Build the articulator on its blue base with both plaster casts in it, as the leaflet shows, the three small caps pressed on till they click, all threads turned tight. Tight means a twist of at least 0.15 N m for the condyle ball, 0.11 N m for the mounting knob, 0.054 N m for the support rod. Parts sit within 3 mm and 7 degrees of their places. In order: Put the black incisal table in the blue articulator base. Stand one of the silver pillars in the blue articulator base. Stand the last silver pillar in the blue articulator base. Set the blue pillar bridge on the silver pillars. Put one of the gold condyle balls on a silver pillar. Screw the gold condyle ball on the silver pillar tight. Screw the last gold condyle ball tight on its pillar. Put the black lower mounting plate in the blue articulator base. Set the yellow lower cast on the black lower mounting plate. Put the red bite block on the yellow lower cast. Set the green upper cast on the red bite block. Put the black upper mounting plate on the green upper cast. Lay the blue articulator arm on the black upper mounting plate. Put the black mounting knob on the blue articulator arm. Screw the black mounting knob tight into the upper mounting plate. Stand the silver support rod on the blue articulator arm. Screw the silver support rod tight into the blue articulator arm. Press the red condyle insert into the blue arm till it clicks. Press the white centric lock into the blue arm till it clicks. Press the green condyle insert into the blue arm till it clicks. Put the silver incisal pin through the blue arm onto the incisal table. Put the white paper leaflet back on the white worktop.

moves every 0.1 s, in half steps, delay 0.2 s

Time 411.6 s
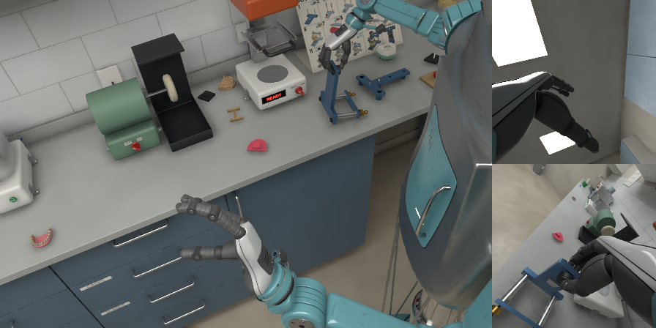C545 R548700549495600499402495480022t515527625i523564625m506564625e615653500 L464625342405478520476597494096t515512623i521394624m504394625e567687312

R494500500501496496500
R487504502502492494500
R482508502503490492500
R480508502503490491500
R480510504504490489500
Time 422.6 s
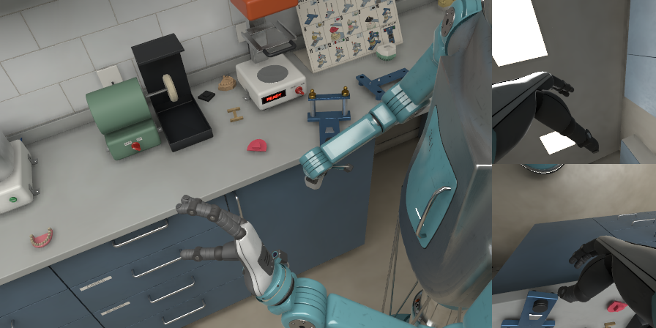C545 R524745479535547581448582476050t515514624i523579626m507579625e581680470 L464625341405477520476597494096t515512623i521394624m504394625e567687312

R425420491455564561500e512506489
R432412508458562559500
R444410521462560554500
R456412529466554549500
R468420531472544543500
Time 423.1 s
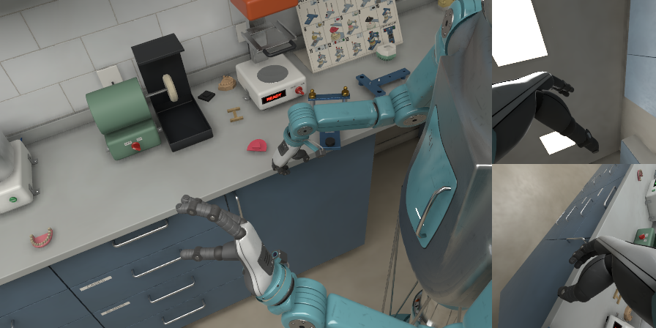C545 R504726473528591529405531497050t515514624i523579626m507579625e584682467 L464625341405477520476597494096t515512623i521394624m504394625e567687312

R481432531479536535500
R488448528484528526500
R493468519490516516500
R499486508495508507500
hold
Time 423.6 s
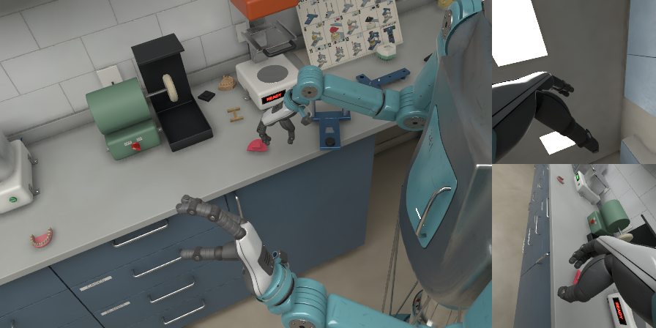C545 R496708480501600501404501528050t515514624i523579626m507579625e587683465 L464625341405477520476597494096t515512623i521394624m504394625e567687312

R500500500
hold
hold
R509500505500498500500t500494500i500506500m500506500
R525500513500496500500t500488500i500512500m500512500
R543500521500492500500t500484500i500515500m500515500
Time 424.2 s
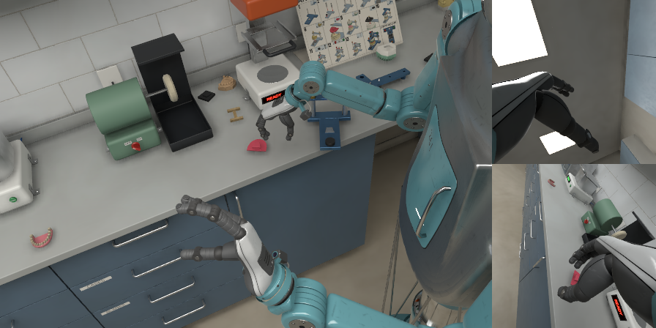C545 R496707480500600500405500530051t515514624i523580626m507580625e588683465 L464625341405478520476597494096t515512623i521394624m504394625e567687312

R559500531500490500500m500511500
R570500537500488500500
R577502542501488498500
R578500542501488498500
R579500540500488500500
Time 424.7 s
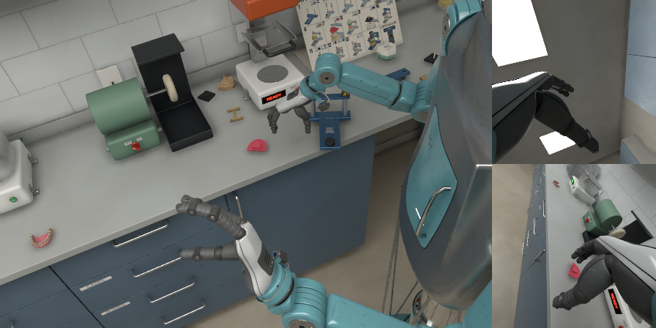C545 R511707488500600500402500522083t515497624i523596626m507596626e604681472 L464625342405477520476597494096t515512623i521394624m504394625e567687312

R570500537500488500500
R559500531500490500500
R537500521
R514500507
hold
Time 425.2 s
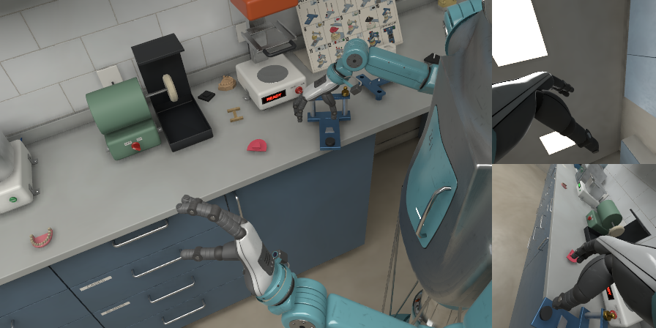C545 R529707498499600500401499512084t515497624i523596626m507596626e620675475 L464625342405477520476597494096t515512623i521394624m504394625e567687312

hold
hold
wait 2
R501502498
hold
hold
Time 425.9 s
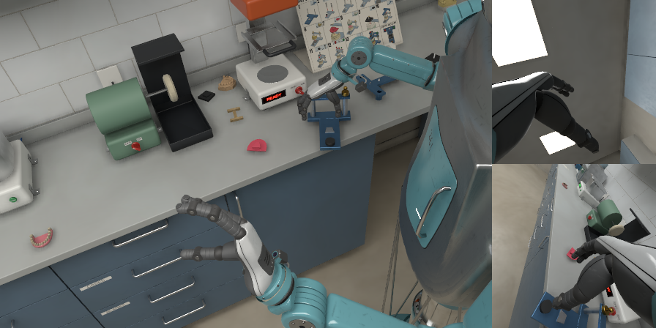C545 R530707499500600500401500512084t515497624i523596626m507596626e620675475 L464625341405477519476597494096t515512623i521394624m504394625e567687312

hold
B499495500
B497483501
B493469501
R503504510 B491457501
B490449502
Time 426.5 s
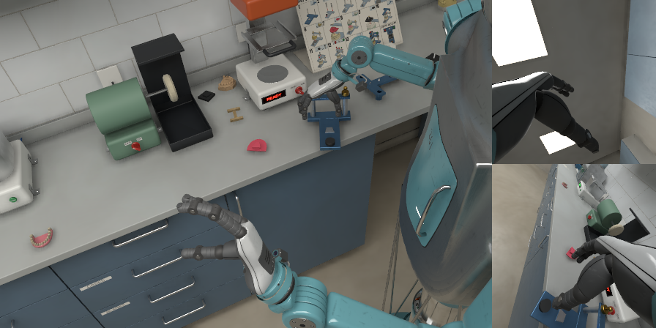C545 R531707502500600501401500512084t515497624i523596626m507596626e622675482 L465625345404478519476597495096t515512623i521394624m504394625e569687319

B489448502
B490454502
B493464501
B496478501
hold
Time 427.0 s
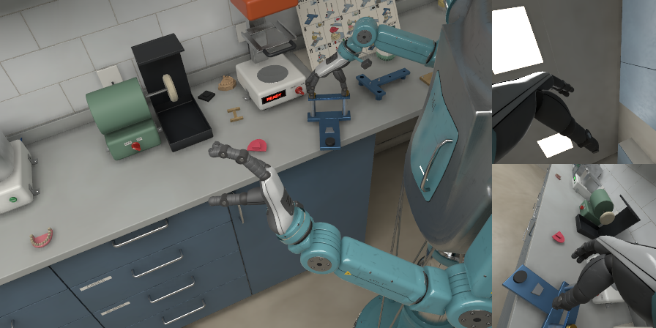C545 R540707529500600500401500511084t515497624i523596626m507596626e630675507 L475625372404477519476597494096t515512623i521394624m504394625e578687344

hold
hold
hold
hold
hold
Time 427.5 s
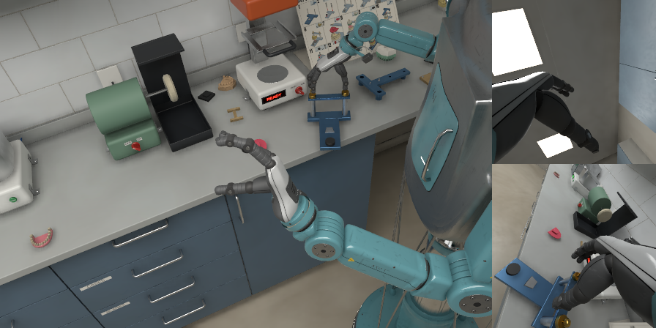C545 R540707531500600501401500511084t515497624i523596626m507596626e631675509 L476625373404478518476597494096t515512623i521394624m504394625e579687346

hold
hold
hold
hold
R500474500
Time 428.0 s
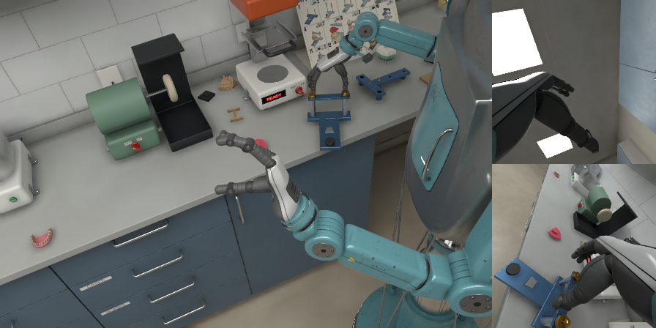C545 R540707532500600500401500511084t515497624i523596626m507596626e631675509 L476625374404477519476597494096t515512623i521394624m504394625e579687346

R499444497
R498426499
R500422500
R500432500
R500450500498498499500
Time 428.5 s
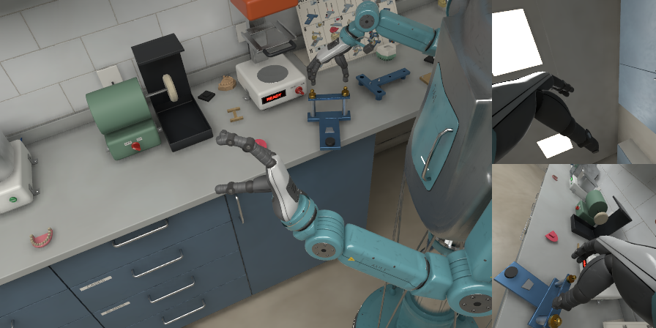C545 R540695532499600501401499511084t515497624i523596626m507596626e629672515 L476625374404477519476597494096t515512623i521394624m504394625e579687346

R500474500
hold
hold
R500500500
hold
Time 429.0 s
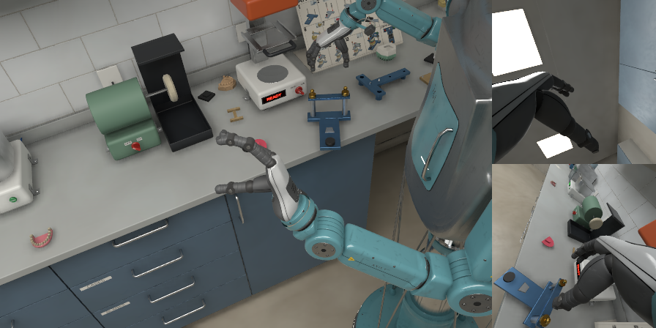C545 R540686531500600500401500510084t515497624i523596626m507596626e627670518 L476625374404477519476597494096t515512623i521394624m504394625e579687346

R500506500e499506502 L500506500e500506500
R500518500e502512505 L500518500e500518500
R500530500e506522508 L500532500e500530500
R500540500e506530506 L500540500e500540500
R500550500e507536505 L498550499e502544501
R500552500e506538502 L498552499e502544501
R500550500e504538501 L500550500e503542499
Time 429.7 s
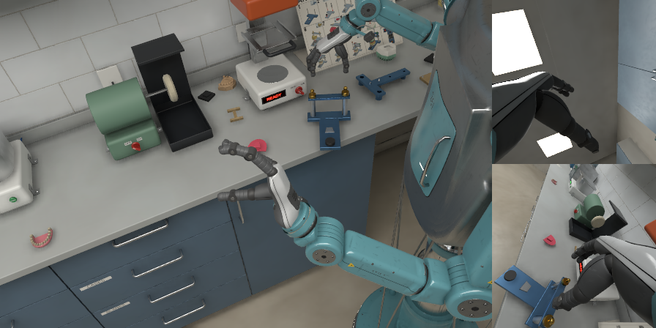C545 R540694531500600500401500510084t515497624i523596626m507596626e629677519 L476633374404477519476597494096t515512623i521394624m504394625e579695346

R499544502e501538503 L500544500e501542498
R500542500e501538503 L500542500e500542500
R500540500e501536504 L499538502e497542501
R500540500e501536504 L500540500e499542502
R500540500e501538503 L500540500e500542500
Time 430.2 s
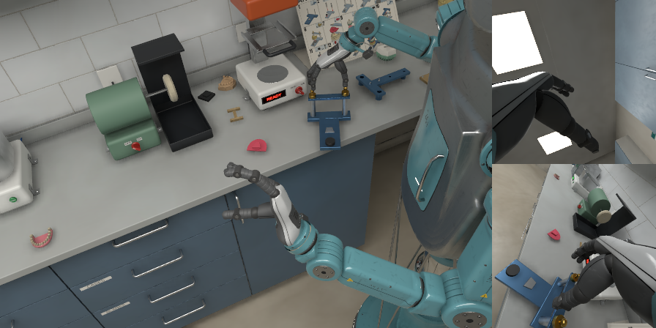C545 R540707531500600500401500510084t515497624i523596626m507596626e629687520 L476646374404478519476597494096t515512623i521394624m504394625e579707346

R500540500e501538503 L500542500e500542500
R500542500e501538503 L500542500e500542500
R500544500e501538503 L500542500e500542500
R500540500e501536503 L500540500e498542499
R500540500e501536503 L500540500e498542499
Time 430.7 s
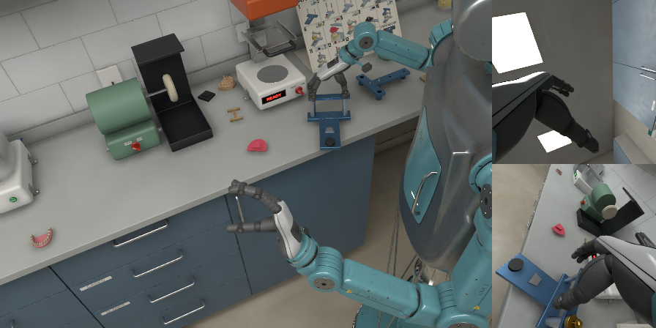C545 R540718532500600500401500510084t515497624i523596626m507596626e630697520 L476657374404478519476597494096t515512623i521394624m504394625e579719346

R500538500e501536503 L500538500e498542499
R500532500e500532506 L500532500e496542501
R500520500e499524508 L500520500e496534501
Re501510504
L502500501
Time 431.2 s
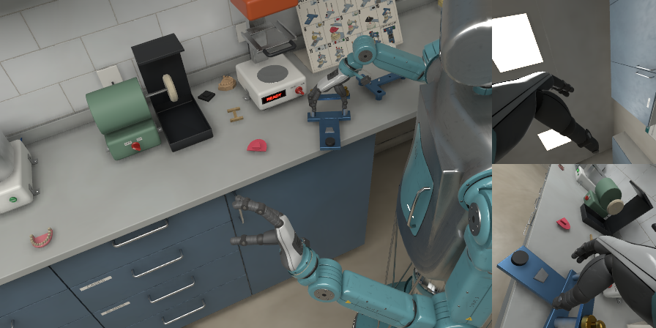C545 R540728532500600500401500510084t515497624i523596626m507596626e630706521 L476667374404478519476597494096t515512623i521394624m504394625e578730346

hold
hold
hold
R501522498
R501544498
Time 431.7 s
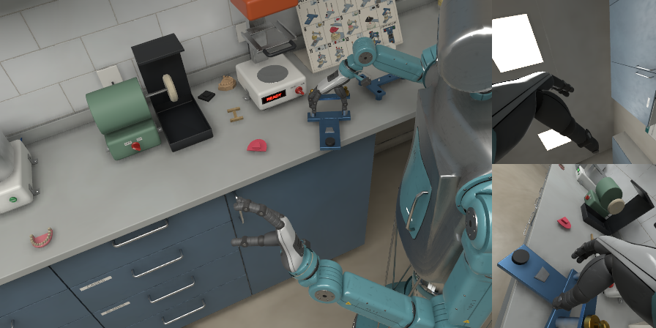C545 R540728532500600500401500510084t515497624i523596626m507596626e630706521 L476667374404477519476597494096t515512623i521394624m504394625e579730346

R501564498501502498500
R500574500
R500566500
R500548500
R500526500
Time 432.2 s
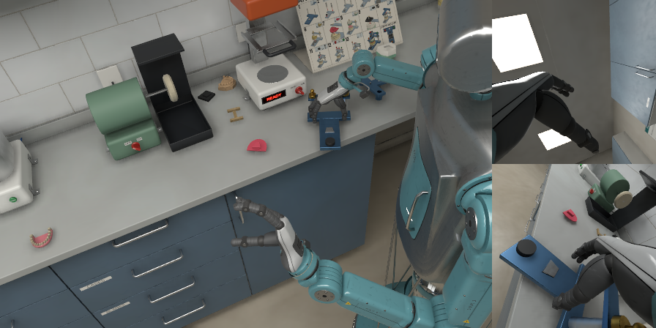C545 R540742531501600500401501511084t515497624i523596626m507596626e633710515 L476667374404478519476597494096t515512623i521394624m504394625e579730346

hold
hold
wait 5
Rt500507501i500496500m500495500
Rt500512501i500490500m500489500
Rt500512500i500489500m500488500
